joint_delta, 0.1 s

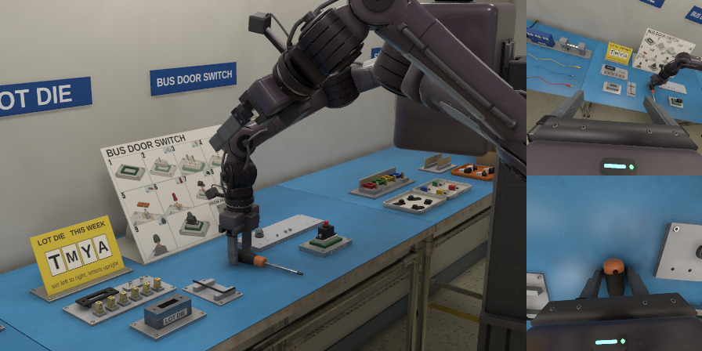R joints 70 -3 -105 48 -66 -6 -34, 512 23 914, 0 0 -100, -6 -100 0, 47. L joints 113 147 -67 132 -83 34 -99, 255 463 1328, 73 -23 -64, -16 -97 16, 110. Torso joints 918. Base. Camera -199 1287 1510, 44 -86 -26, -89 -46 0

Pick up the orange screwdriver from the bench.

R500498500497500501500460 B500500500
